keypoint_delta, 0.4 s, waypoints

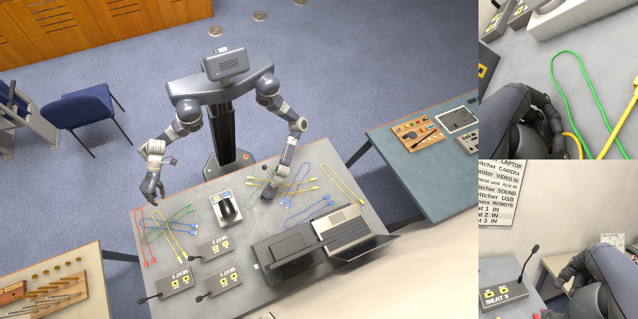R -356 1045 294, 16 88 -44, -43 -34 -83, 17, tips 15 24 124, 15 69 125, 6 43 75, -10 41 66, -21 39 59. L 165 1479 446, 0 100 0, 59 0 80, 0, tips 18 -39 107, 21 -53 108, 6 -43 66, -10 -40 59, -21 -40 54. Base. Camera 1477, 0 90 43, 100 0 0

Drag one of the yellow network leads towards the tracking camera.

R500500500502501504498498496t500500500i500500500m500500500r500499500l499500501 L500468500501500500501500500t500491495i500508495m500499498r500499498l500499498 B500500500
